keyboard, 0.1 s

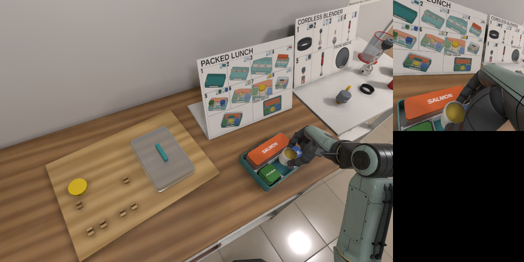R 353 606 372, -27 96 6, 19 -1 98, 26, tips 20 25 149, 20 86 150, 8 54 76, -13 52 67. Camera 1605, 6 80 59, 100 -8 0

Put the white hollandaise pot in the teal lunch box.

> d2 f1 x15
